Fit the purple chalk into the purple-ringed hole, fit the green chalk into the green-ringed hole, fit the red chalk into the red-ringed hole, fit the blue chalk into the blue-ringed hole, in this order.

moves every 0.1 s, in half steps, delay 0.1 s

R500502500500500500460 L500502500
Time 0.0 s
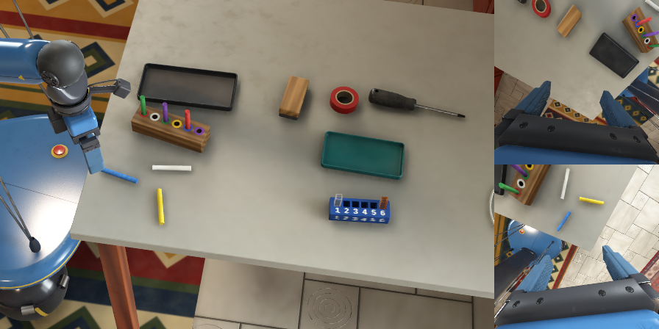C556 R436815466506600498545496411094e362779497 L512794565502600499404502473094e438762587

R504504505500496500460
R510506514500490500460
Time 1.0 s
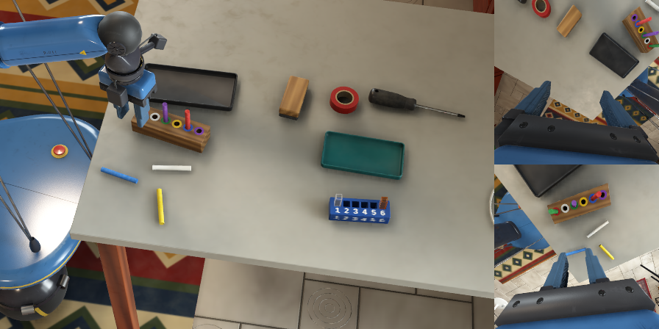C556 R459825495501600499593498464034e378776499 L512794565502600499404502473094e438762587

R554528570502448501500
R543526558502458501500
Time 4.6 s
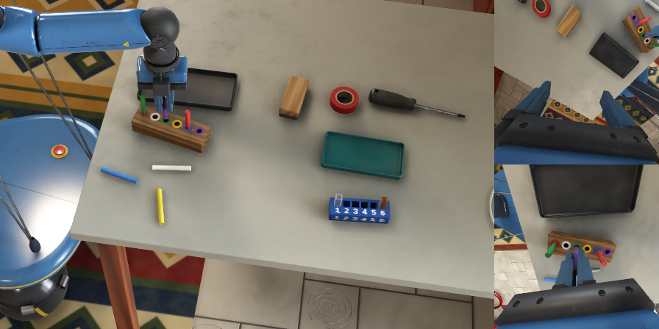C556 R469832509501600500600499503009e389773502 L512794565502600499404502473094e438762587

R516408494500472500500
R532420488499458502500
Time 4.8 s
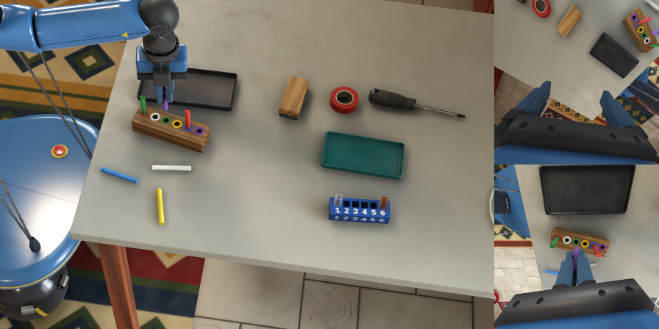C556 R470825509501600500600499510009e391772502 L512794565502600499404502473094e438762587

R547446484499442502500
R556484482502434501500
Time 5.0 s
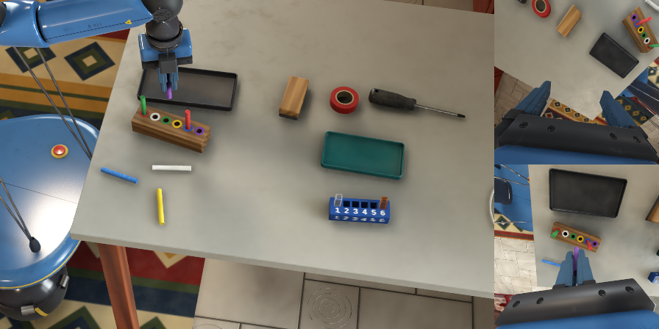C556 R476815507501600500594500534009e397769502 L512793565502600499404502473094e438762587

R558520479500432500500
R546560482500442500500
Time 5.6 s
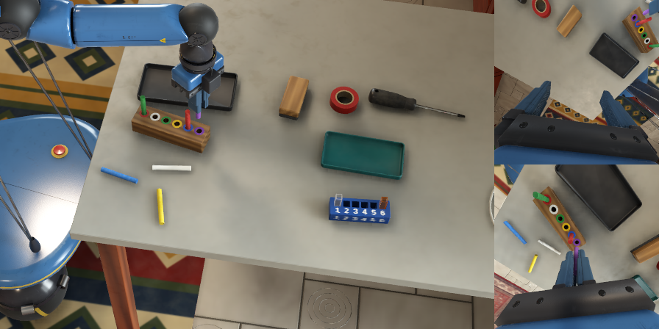C556 R487835503499600500566501575009e408762501 L512794565502600499404502473094e438762587

R500536500
R500520500
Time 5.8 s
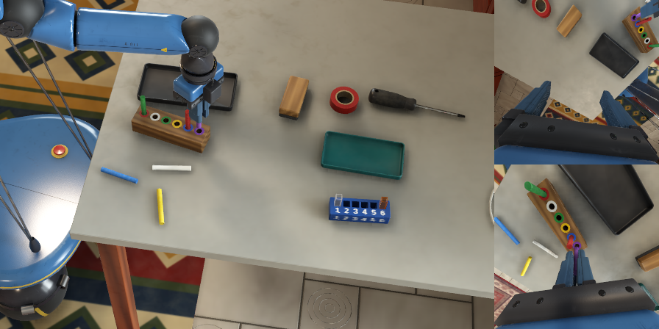C556 R487838503500600500565500576009e409762501 L512794565502600499404502473094e438762587

R502510501500500500500
hold
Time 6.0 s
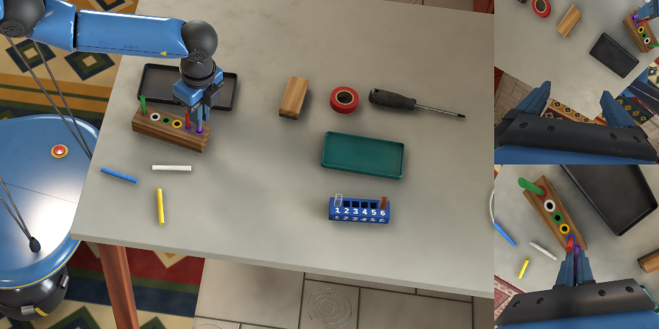C556 R487840503500600500565500576009e409762501 L512794565502600499404502473094e438762587

hold
R497504501
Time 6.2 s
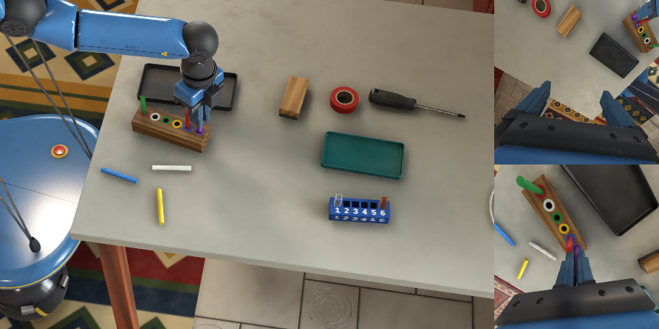C556 R487840503500600500565500576009e410761501 L512794565502600499404502473094e438762587

hold
hold
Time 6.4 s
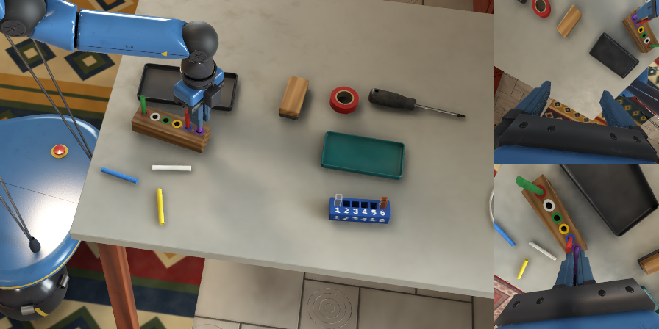C556 R487840503500600500565500576009e409762501 L512794565502600499404502473094e438762587

hold
hold
R500506500
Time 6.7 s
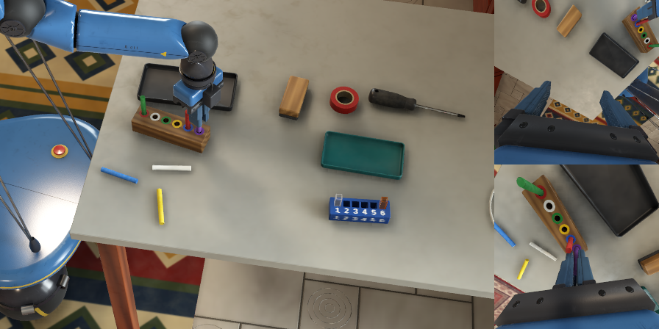C556 R487840503500600500565500576009e409762501 L512794565502600499404502473094e438762587

R500510500
R500512500
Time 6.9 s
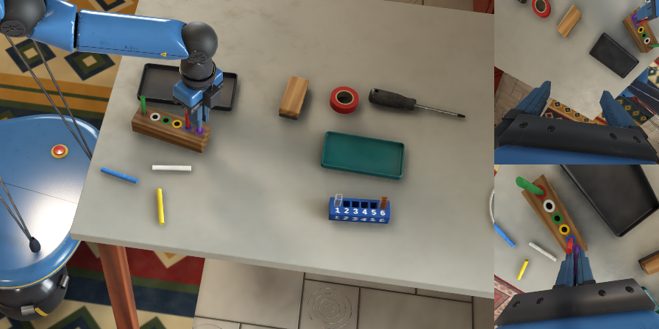C556 R487841503500600500565500576009e410761501 L512794565502600499404502473094e438762587

R500512500
R500512500
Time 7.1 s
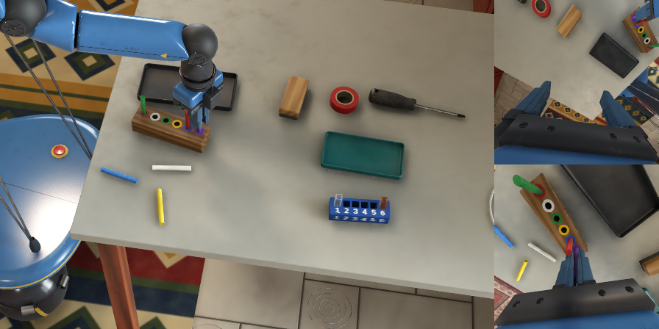C556 R487842503500600500565500576009e410761501 L512794565502600499404502473094e438762587

R500512500
R500512500
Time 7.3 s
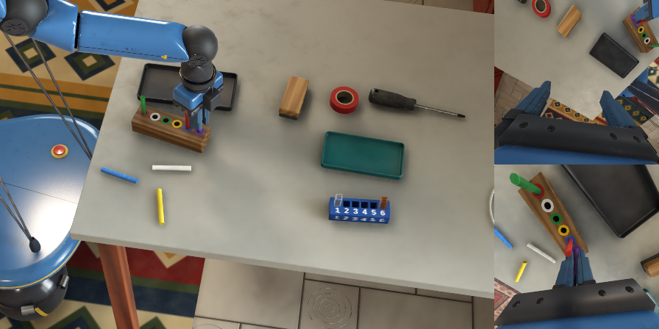C556 R487843503500600500565500576009e410761501 L512794565502600499404502473094e438762587

R500512500
R500512500
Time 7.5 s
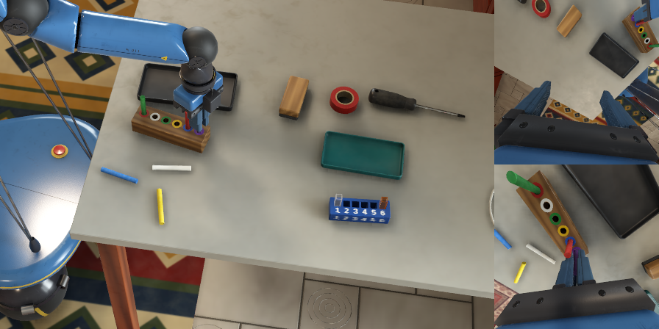C556 R487844503500600500565500576009e411760501 L512794565502600499404502473094e438762587

R500512500
R502512501
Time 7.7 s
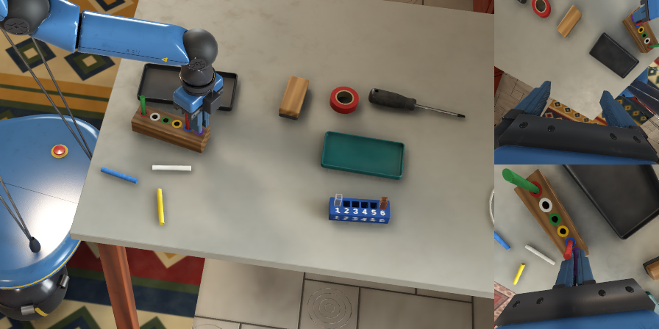C556 R486846503500600500565500576009e411760501 L512794565502600499404502473094e438762587

R502512501
hold
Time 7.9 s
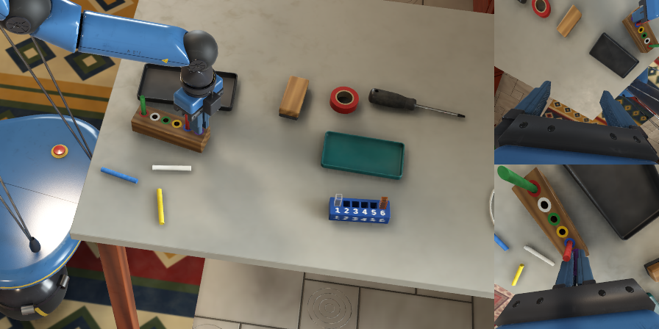C556 R487847503500600500565500576009e412759501 L512794565502600499404502473094e438762587

hold
hold
hold
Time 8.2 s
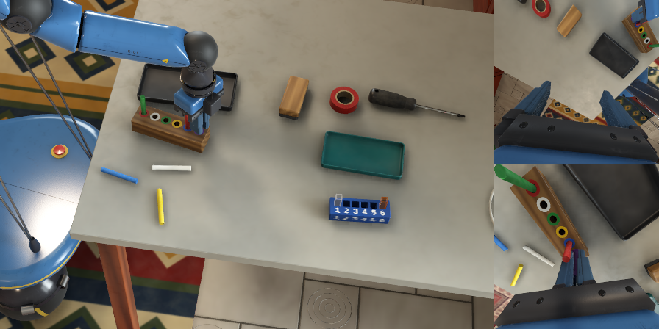C556 R487847503500600500565500576009e412759501 L512794565502600499404502473094e438762587

hold
R498506499
hold
hold
R500502500
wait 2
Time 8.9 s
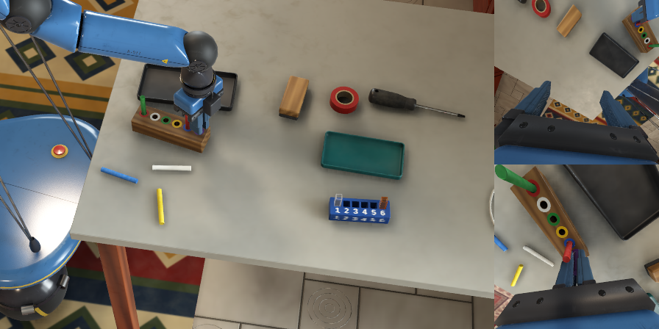C556 R487847503500600500565500576009e412759501 L512794565502600499404502473094e438762587

hold
R502502501500500500524
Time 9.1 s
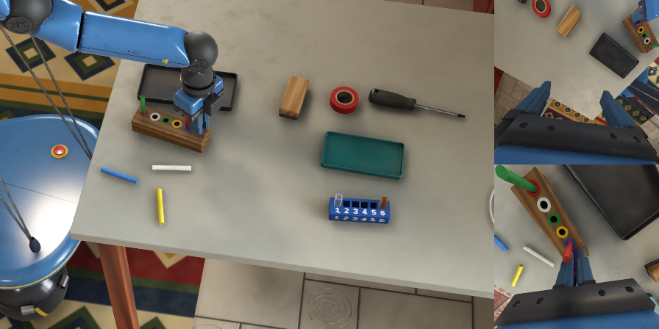C556 R487847503500600500565500576009e412759501 L512794565502600499404502473094e438762587

hold
hold
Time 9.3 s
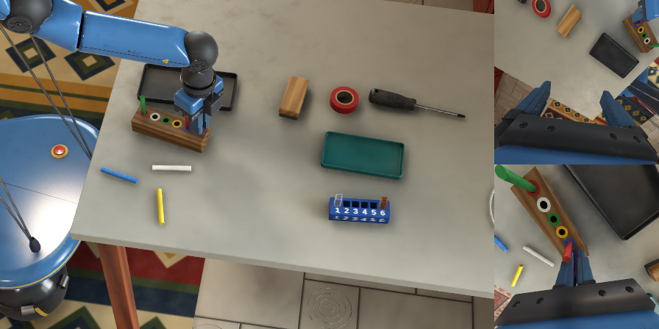C556 R487847503500600500565500576009e412759501 L512794565502600499404502473094e438762587

hold
hold
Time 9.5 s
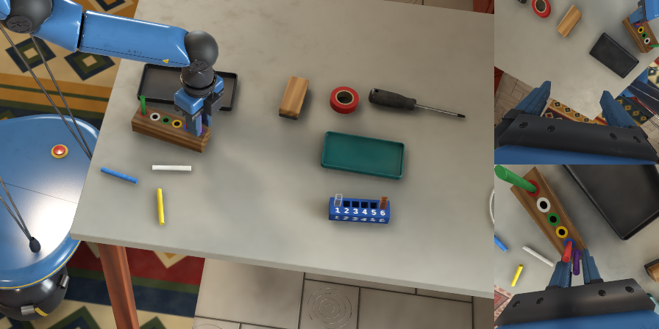C556 R487847503500600500565500576033e413759501 L512794565502600499404502473094e438762587

hold
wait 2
R498496499
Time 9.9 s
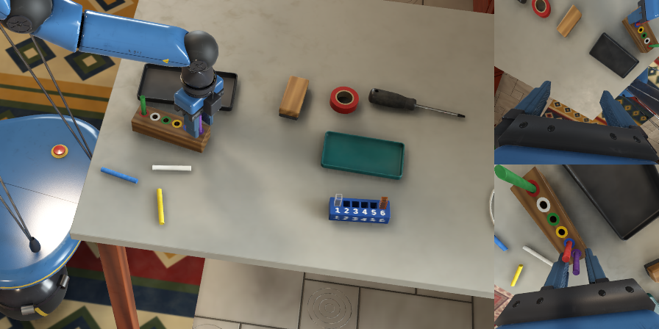C556 R487847503500600500565500576033e413759501 L512794565502600499404502473094e438762587

R498488499
R498472499
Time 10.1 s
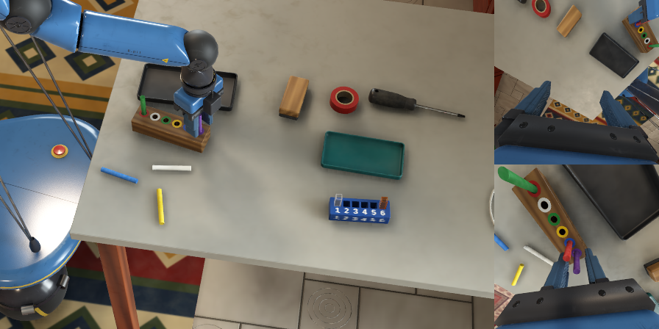C556 R487845503500600500565500576033e411760501 L512794565502600499404502473094e438762587

R500458500
R500458500
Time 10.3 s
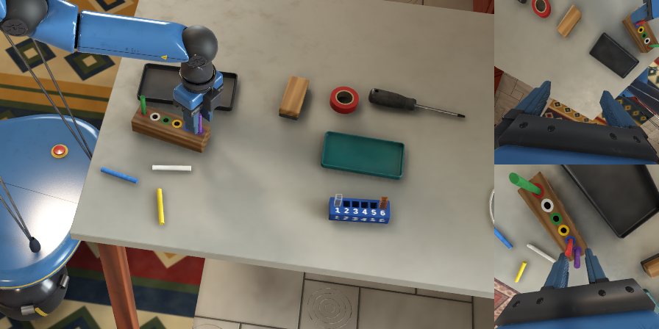C556 R487839503500600500565500576033e409762501 L512794565502600499404502473094e438762587

R499462502500502500500
R488464504500510500500
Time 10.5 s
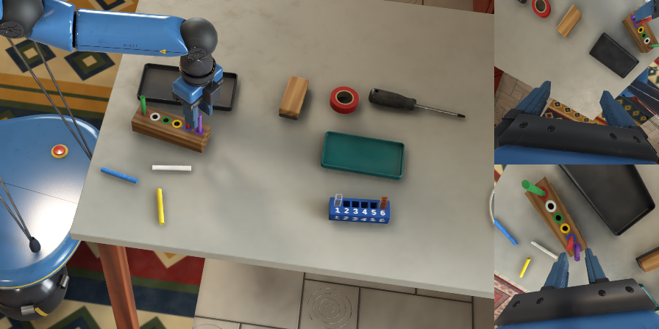C556 R486836503500600500565500576033e408763501 L512794565502600499404502473094e438762587

R472468510500520500500
R448476520500536500500
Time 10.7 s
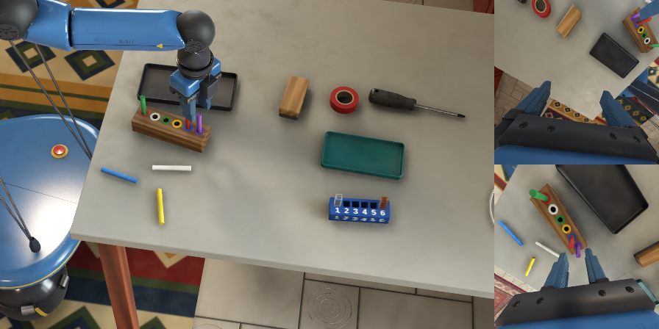C556 R484832504501600500571500571033e404765501 L512794565502600499404502473094e438762587

R425484529500550500500
R413494533502558501500
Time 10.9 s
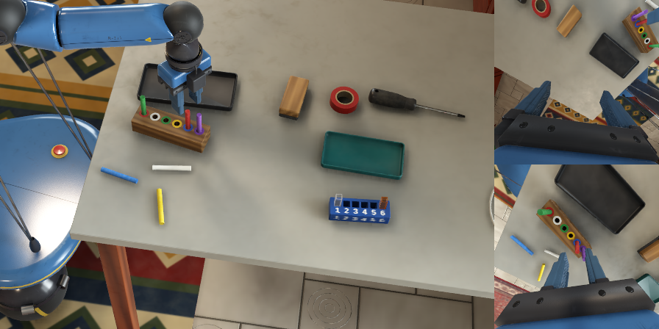C556 R473829508501600500586499552033e395770502 L512794565502600499404501473094e439762587

R411504532502558501500
R426510528499550502500
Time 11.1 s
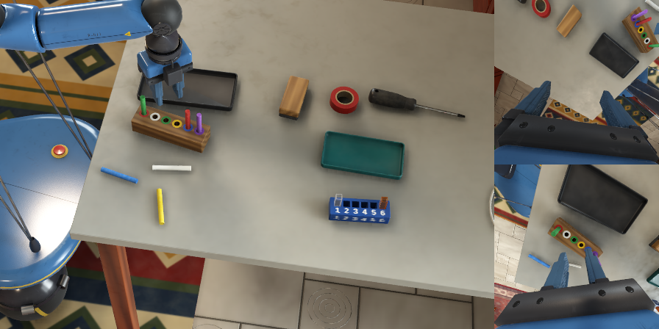C556 R466829511501600500593499537033e386774502 L512793565502600499404502473094e439762587

R442514521499538502500
R467518514502524501500
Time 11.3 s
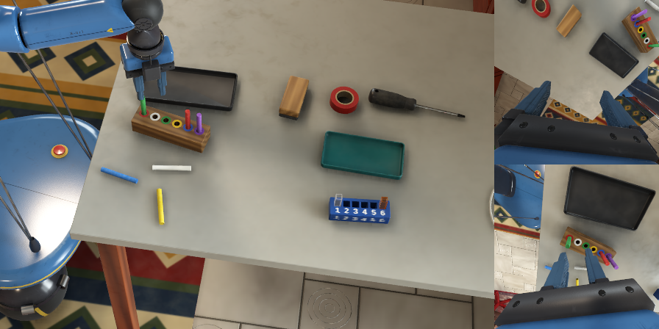C556 R459830513501600499597500522033e380775503 L512793565502600499404502473094e438762587

R484520506502512501500
R493514503
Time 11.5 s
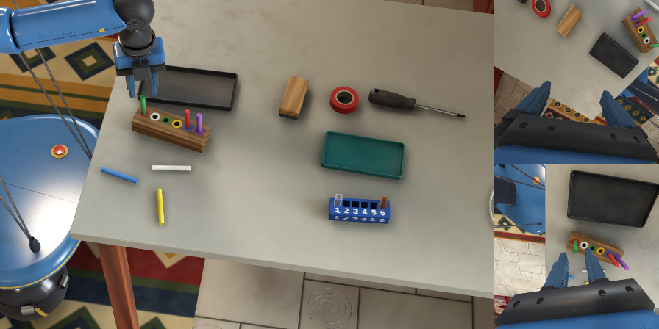C556 R457832514500600500599500517033e378776503 L512794565502600499404502473094e438762587

hold
R500502500500500500500
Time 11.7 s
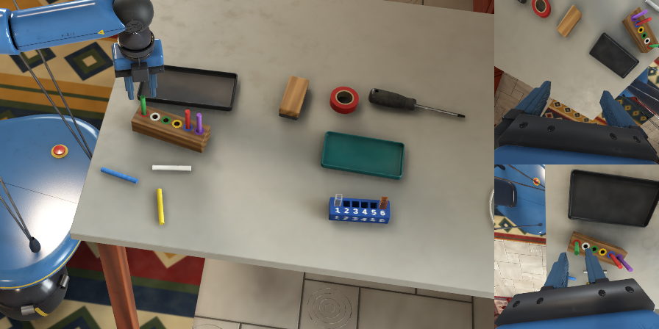C556 R457833514500600500599500517033e378776503 L512794565502600499404502473094e439762587

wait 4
R502500501
hold
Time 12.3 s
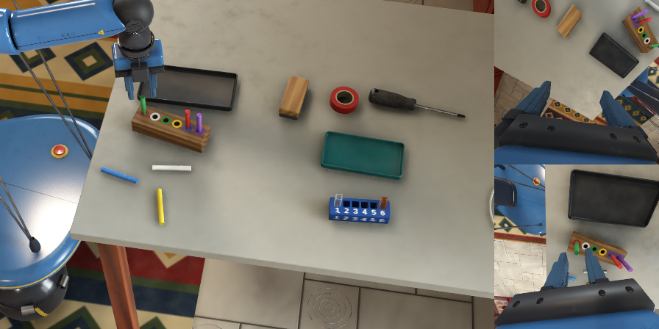C556 R457833514500600500599500517033e378776503 L512794565502600499404502473094e438762587

hold
hold
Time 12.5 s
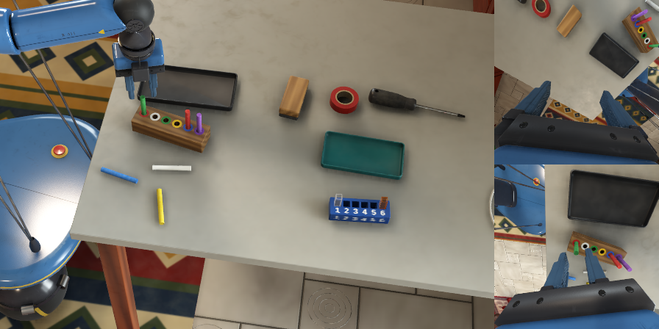C556 R457832514500600500599500517033e378776503 L512794565502600499404502473094e438762587

R497514501
R497526501
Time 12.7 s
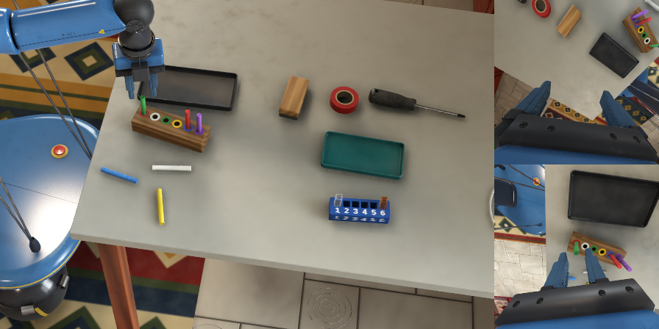C556 R457833514500600500599500517033e378776503 L512794565502600499404502473094e438762587

R500538500
R500546500
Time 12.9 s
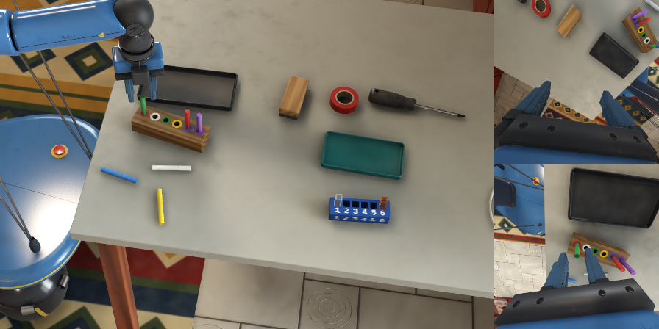C556 R457839514500600500599500517033e378776503 L512794565502600499404502473094e438762587

R500548500
R500546500500500500474
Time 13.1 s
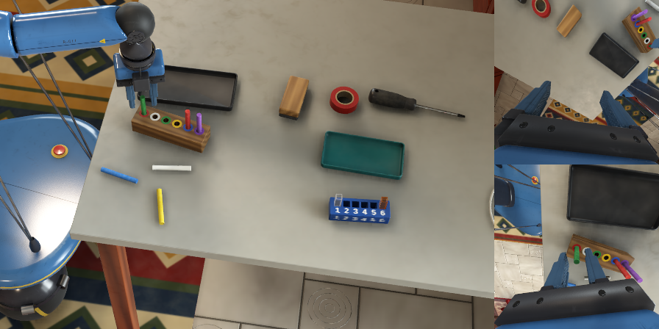C556 R457843514500600500599500517033e379776503 L512794565502600499404502473094e438762587

R500536500
R500524500
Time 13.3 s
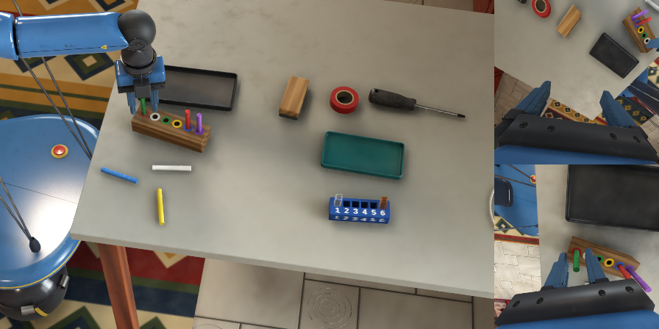C556 R457847514500600500599500517025e379776503 L512794565502600499404502473094e438762587

R500514500
hold
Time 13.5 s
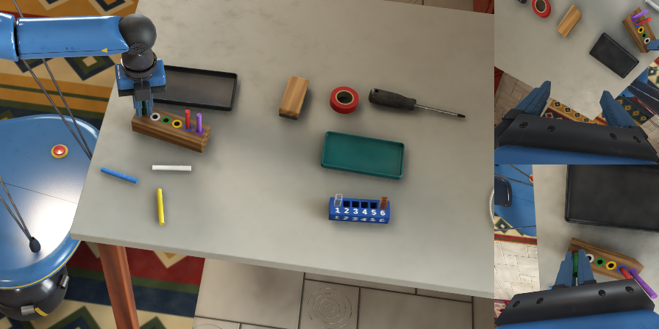C556 R457848514500600500599500517009e380776503 L512793565502600499404502473094e438762587

hold
hold
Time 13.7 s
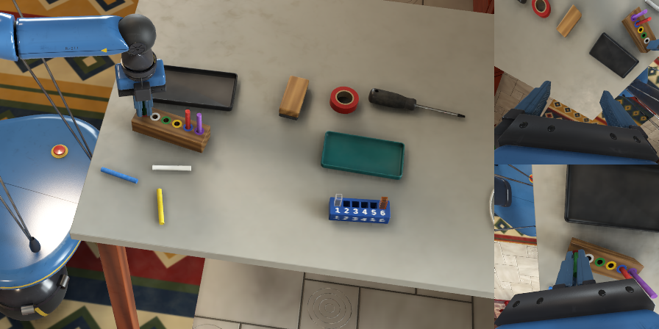C556 R457848514500600500599500517009e380776503 L512794565502600499404502473094e438762587

R500506500500500500497
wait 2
R500492500
R500478500
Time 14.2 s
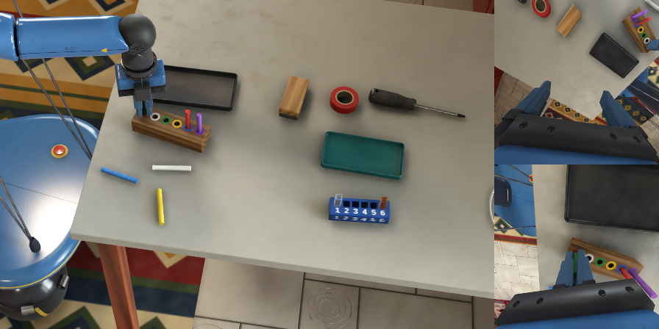C556 R457847514500600500599500517009e379776503 L512794565502600499404502473094e438762587

R500464500
R500458500
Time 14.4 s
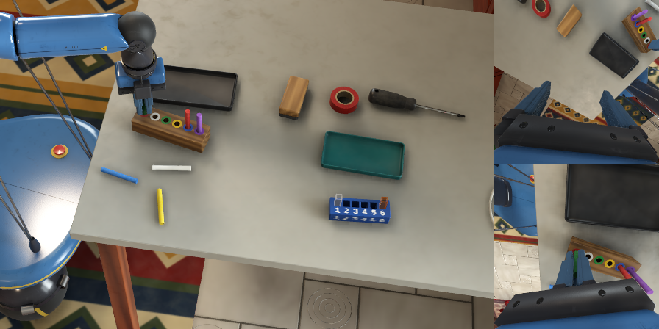C556 R458843514500600500599500517009e379776503 L512794565502600499404502473094e438762587

R507464497500492500500
R517476492500484500500
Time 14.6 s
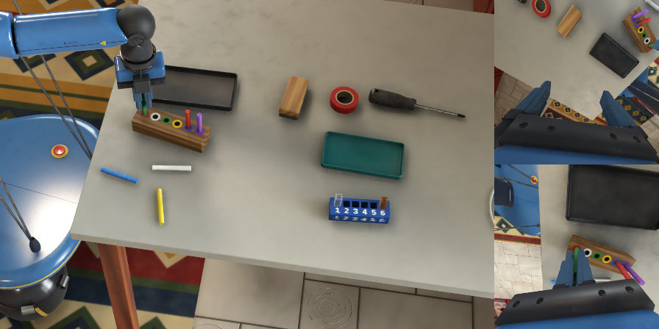C556 R458838514500600500598500519009e379776503 L512794565502600499404502473094e439762587

R532488488500472500500
R544496484500464500500
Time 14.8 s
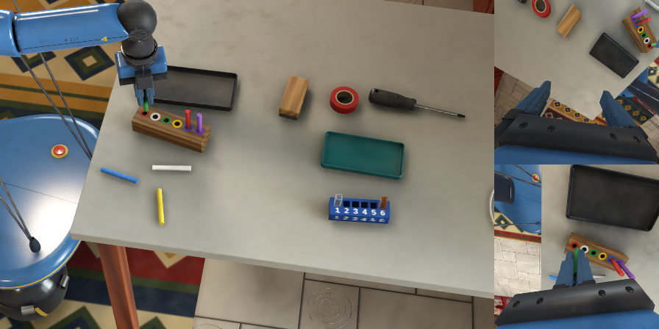C556 R460837513500600500597500526009e382775503 L512793565502600499404502473094e438762587

R544504484500466500500
R535512487500472500500
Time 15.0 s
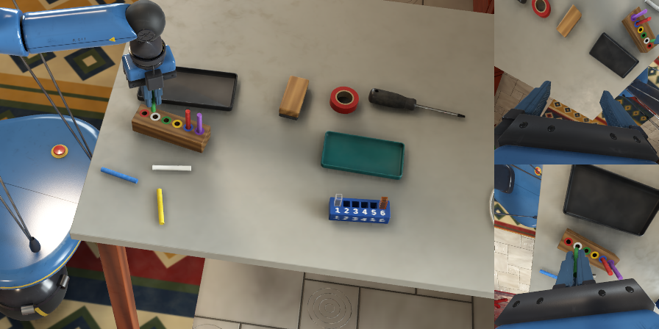C556 R465837511500600500592500539009e387773503 L512793565502600499404502473094e438762587

R519514493500482500500
R507514497500492500500
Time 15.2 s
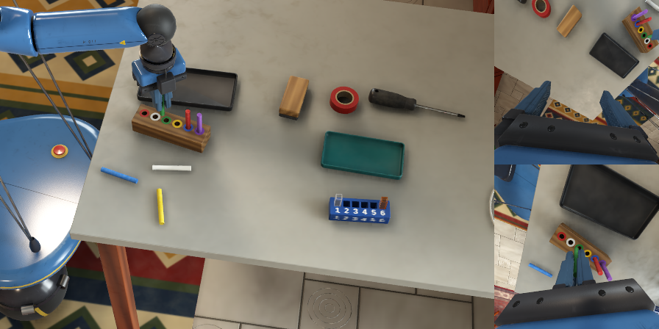C556 R469838510500600500588500548009e390772502 L512794565502600499404502473094e438762587

R501512498
R500508500
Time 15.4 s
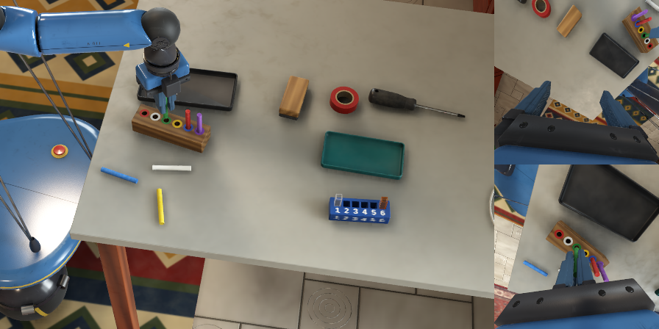C556 R469839510500600500587500550009e390772502 L512794565502600499404502473094e438762587

hold
R500504500
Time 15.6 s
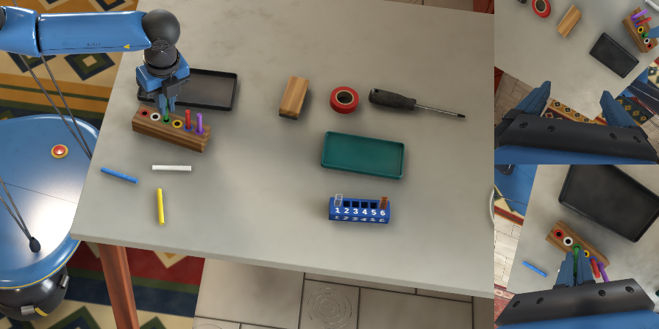C556 R469840510500600500587500549009e390772502 L512793565502600499404502473094e438762587

hold
hold
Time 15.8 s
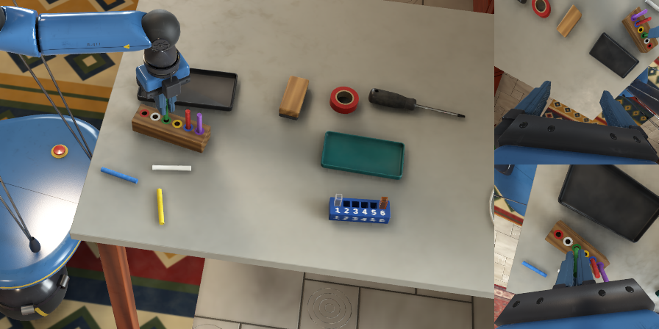C556 R469840510500600500587500549009e390772502 L512794565502600499404502473094e438762587

hold
R500506500
R500508500
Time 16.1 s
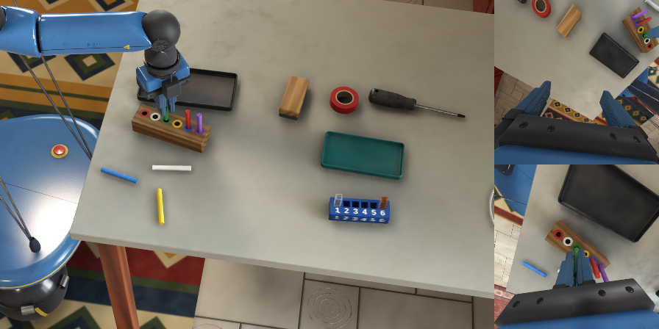C556 R469840510500600500587500549009e390772502 L512794565502600499404502473094e438762587

R500510500
R500512500
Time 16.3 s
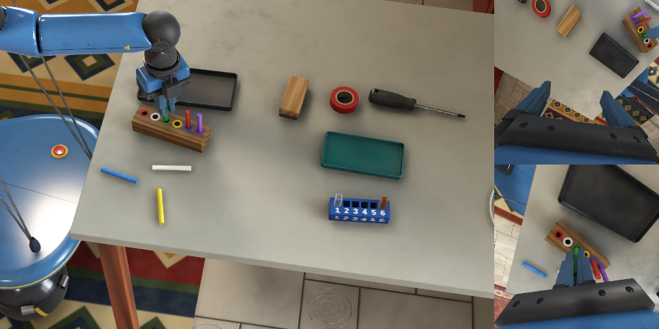C556 R469841510500600500587500549009e390772502 L512794565502600499404502473094e438762587

R500514500
R500512500
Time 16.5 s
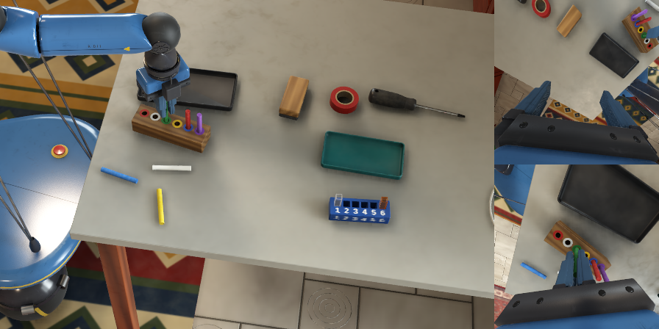C556 R469843509500600500587500549009e391772503 L512794565502600499404502473094e438762587

R500512500
R500512500
